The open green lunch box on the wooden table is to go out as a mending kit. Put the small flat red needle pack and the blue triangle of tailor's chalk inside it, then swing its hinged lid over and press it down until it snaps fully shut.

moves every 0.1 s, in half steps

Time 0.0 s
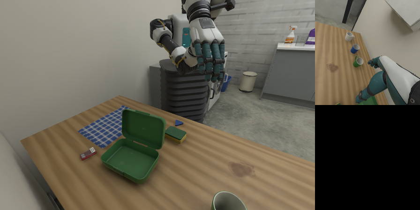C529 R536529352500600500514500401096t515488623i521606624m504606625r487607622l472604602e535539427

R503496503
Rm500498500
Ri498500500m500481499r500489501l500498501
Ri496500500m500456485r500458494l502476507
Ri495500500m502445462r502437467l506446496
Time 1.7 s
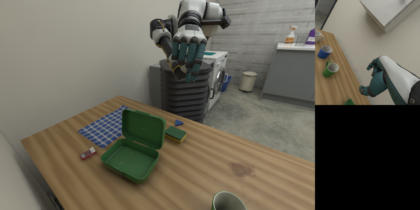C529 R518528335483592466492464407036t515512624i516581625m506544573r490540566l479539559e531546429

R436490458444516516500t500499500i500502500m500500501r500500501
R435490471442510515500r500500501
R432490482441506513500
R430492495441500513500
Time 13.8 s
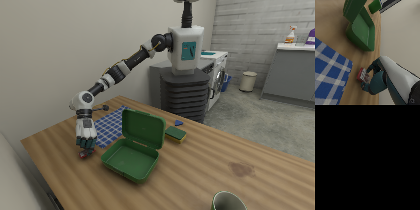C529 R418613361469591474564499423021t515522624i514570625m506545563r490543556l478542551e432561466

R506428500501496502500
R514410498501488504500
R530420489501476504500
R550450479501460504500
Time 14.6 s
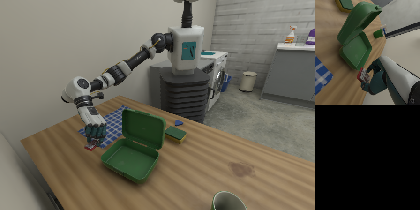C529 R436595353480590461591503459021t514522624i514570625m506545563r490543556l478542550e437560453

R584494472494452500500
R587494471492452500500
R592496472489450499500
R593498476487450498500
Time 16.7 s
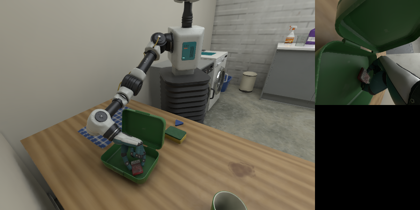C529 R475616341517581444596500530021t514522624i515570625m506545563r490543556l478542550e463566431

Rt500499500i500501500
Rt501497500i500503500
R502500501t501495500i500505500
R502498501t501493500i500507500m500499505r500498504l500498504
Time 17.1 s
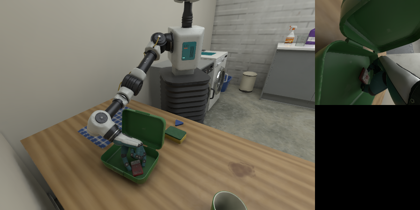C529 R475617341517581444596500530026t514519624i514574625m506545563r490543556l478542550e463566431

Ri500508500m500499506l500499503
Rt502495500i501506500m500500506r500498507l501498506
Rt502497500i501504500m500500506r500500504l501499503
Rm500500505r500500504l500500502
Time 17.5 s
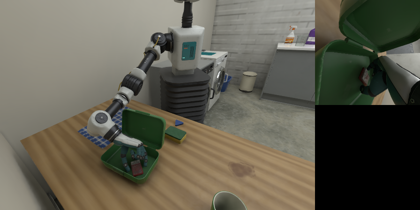C529 R475617341517581444596500530034t514513624i515581625m506544570r490541562l479539556e463566431

Rt502499500i501501500r500500502l500500502
Rt502504500i501497500r500499503l501500503
Rt501509500i501492500m500500499r500499500l501500501
Rt501514499i501487499m500500497r500500497l501500498
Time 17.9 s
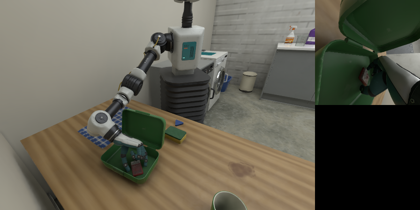C529 R475616341517581444596500530031t514515624i515579625m506544573r490540565l479539559e463566431

Ri501488499r500500497
R501494504t501503499i500496499m500500497r500500497l501500498
R501476504t501504500i500496500m500500497r500500497l500500498
R501452502t501502500i500498500m500500497
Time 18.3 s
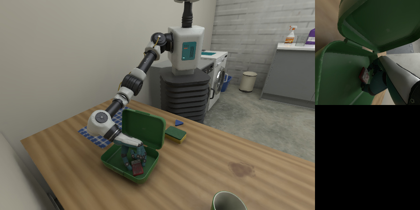C529 R475615341517581444596500529022t515521624i515573625m506544569r490540561l479540555e463566431

R501428502t500499500i500501500m500500499r500501499
R503414503t500499500i500501500m500500501r500501501l500500501
R504406505i500499500m500500501r500500501l500500501
R507404509501500502500t500497500i500502500m500500501
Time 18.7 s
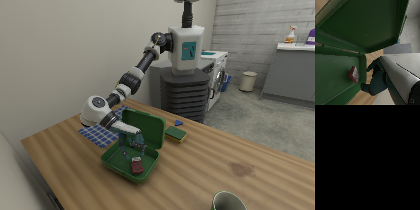C529 R475599341517581444596500529023t515520624i515574625m506544569r490541561l478540555e460565432

R513404515503500503500t500492500i500507500m500500503r500500502l500500502
R519402522505502503500t500492500i500508500m500500504r500500502
R526406532507504504500m500500504r500500503
R530416541510504505500l500500502
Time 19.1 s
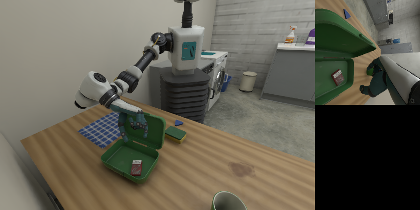C529 R478580345514583447596502528035t515513624i515581625m506544573r490541563l478540557e457562433

R537426548510506505500r500500502
R540436553510506505500m500500501r500500502
R543448554512506507500l501500501
R544456558512508507500
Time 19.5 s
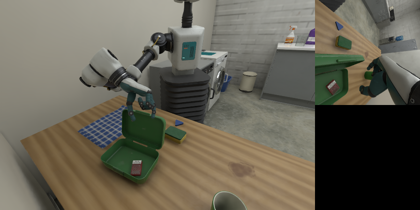C529 R486567356507588453597505524036t515512624i515582625m506544574r490540566l478539559e455562434

R549462563512510507500
R556468573512512507500
R566476585512514505500
R571488594512516505500
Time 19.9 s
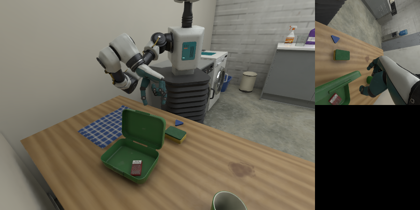C529 R497561371499592460598508515036t515512624i515582625m506544574r490540566l479539559e456565436

R574502599511518503500
R574516599510520499500
R571532596510520497500
R568546591509518495500
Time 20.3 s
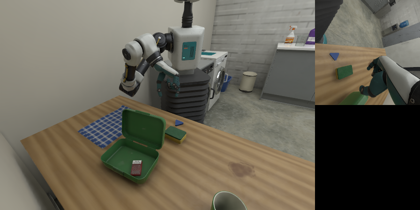C529 R511564391492594466600509502036t515512624i515582625m506544574r490540566l479539559e458573441

R562562584508518491500
R555574578505516490500
R546588566504514493500
R540598553504512493500
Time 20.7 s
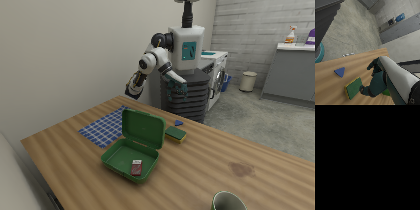C529 R523581407493596471599504490036t515512624i515582625m506544574r490540566l479539559e461586457

R527596536502508493500
R517588524501506496500
R508570514
R506550507
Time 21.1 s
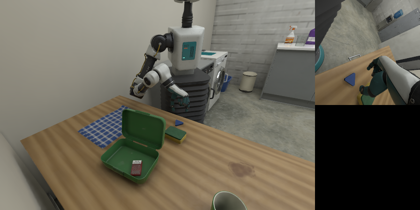C529 R526599413495596473599501485036t515512624i515582625m506544574r490540566l479539559e463593475

R502528501
R502508499
R502500501
hold
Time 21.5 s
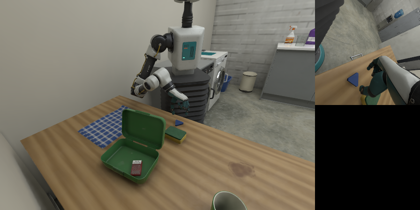C529 R527603413495596473599501485036t515512624i515582625m506544574r490540566l479539559e463594479

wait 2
Rt500499500i500501500
Rt500494501i500507501
Rt500486501i500516501
Rt500480499i500518499
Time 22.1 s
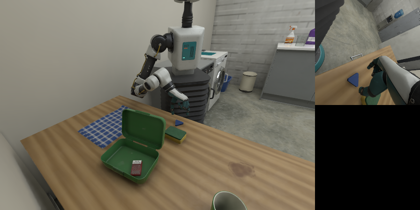C529 R527603413495596473599501485047t515505625i515590626m506544574r490540566l479539559e463594479

Rt500482498i500515497
hold
hold
hold
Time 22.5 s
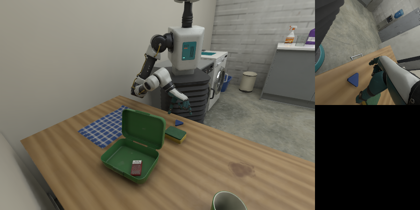C529 R527603413495596473599501485072t515488623i515605623m506544574r490540566l479539559e463594479

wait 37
R500502500t500505501i500497501
R500508500t500516501i500482498
R502512499t500516500i500482496
R502514499t500513495i500485490
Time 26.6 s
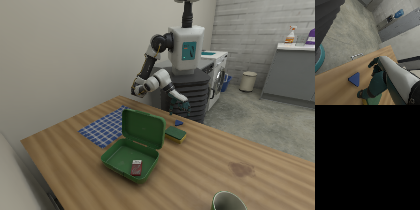C529 R526605413495596473599501485050t515501624i515589622m506544574r490540566l479539559e464594480

R501516498t500509491
R499518498500500500500t500504494i500496494
R501522498t500503494
R501522498t500502499i500498500
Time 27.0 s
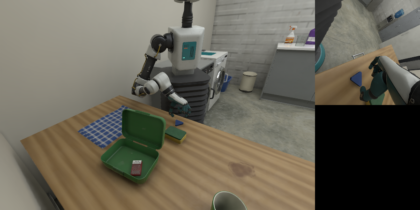C529 R526609412495596473599501485038t515510616i515582613m506544574r490540566l479539559e464595482

R501522498t500506498i501496499m500500498r500500498l500500499
R502520499t500501500i500499500m500499500r499500500l500499500
R502520499t500503499i500498499m500500499r500500499l500500499
R501518502t500504499i500497499m500500497r500500497l500500497
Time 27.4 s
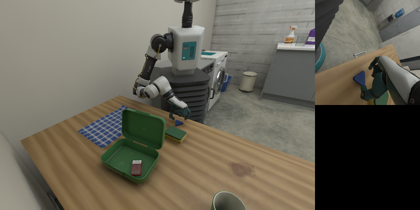C529 R526614412495596473599501485033t515513615i515579613m506543574r490540565l479539559e466596485

R501516502t500499498i500503500m500500501r500500501l500500501
R502512501t500497497
R502510499i500504500r500500502l500500502
R502510499r500500501
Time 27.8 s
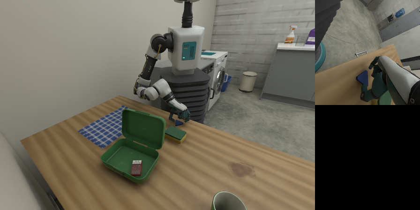C529 R526618412495596473599501485035t515512612i515582613m506543574r490540566l478539560e466597487

R502510501
R502508501
R501506502
R500504500t501505495i501496495
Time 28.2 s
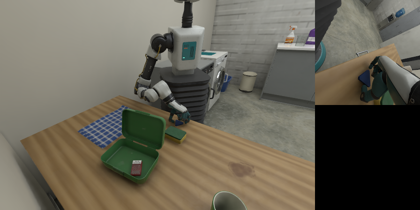C529 R526620412495596473599501485036t515512611i515582613m506543574r490540566l478539559e467597488

R502504499t500503500i500497500m500500499r500500499
R502506499t501503496i501497496m500501500r500500499
R502506499t500501500i500498499m500500499
R500508500t500504499i500496498m500500497r500500498l501500498
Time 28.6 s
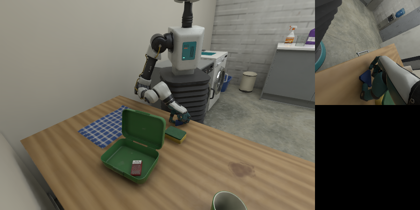C529 R526621412496596473599500485030t516516608i516578608m506544574r490540565l478539559e468597489

Rt500504499i500495498r500500497
Rt501505498i501495498m500500497r500500497l501501497
Rm500500497r500500497
Rm500500497r500500497l501500498
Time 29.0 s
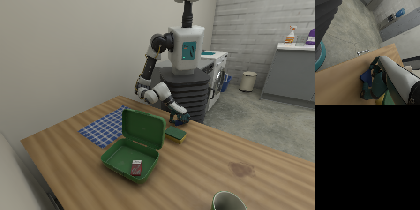C529 R526622411496596473599500485026t516518607i516575606m506544570r490540562l479540556e468597489

Rt501505499i501496500m500500497r500500497l500500498
Ri500496500m500500497r500500497l500500498
Rm500500497l500500498
Rm500500497r500501497l500501498
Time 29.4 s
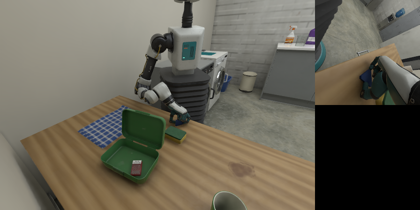C529 R526622411496596473599500485025t516519606i516575606m506544566r490540559l479540554e468597489

hold
R500498500t500504499m500501498l500501498
R501486502
R502472501r499501499l500501499
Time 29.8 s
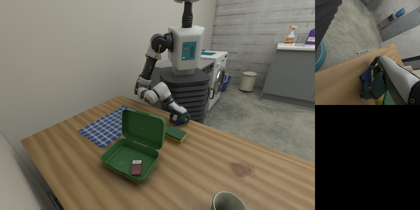C529 R526621412496596473599500485026t516519606i516575607m506545563r490541557l478541551e467597489

R502456499
R502442499
R502424499i501495499r500502499
R502408499
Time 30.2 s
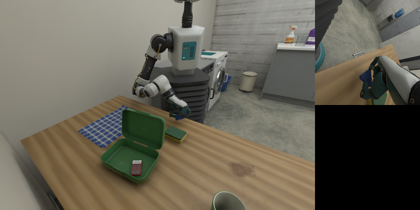C529 R526610411495596473599501485026t516519606i516575607m506545563r490542556l478542551e464595482

R496394495
R490386488
R476382476500498500500
R462384463498496501500
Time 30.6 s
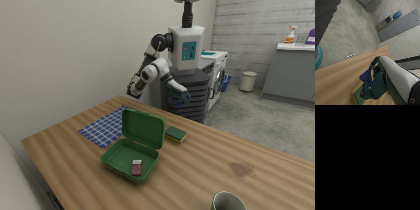C529 R523586409496596472599500486026t516519606i517575607m506545563r490543555l478542551e458587464

R448400450498496501500
R437412439496494501500
R425428428494494502500
R419442421494494500500
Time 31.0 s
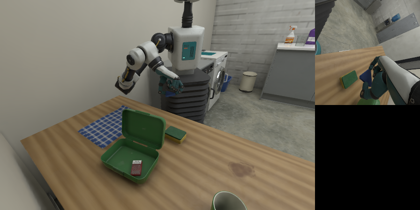C529 R510568396496595470599500490026t516519606i517575607m506545563r490543555l478542551e447571451

R416462418494492500500
R411476415494492500500
R411496415494492502500
R412510417492494502500
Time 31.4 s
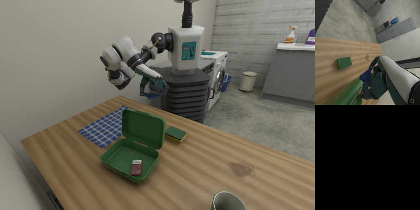C529 R491563378499594466600499496026t516519606i517575607m506545563r490543555l478542551e443563447

R423522426494494502500
R431530434494494502500
R442538444495496504500
R448544450495496504500
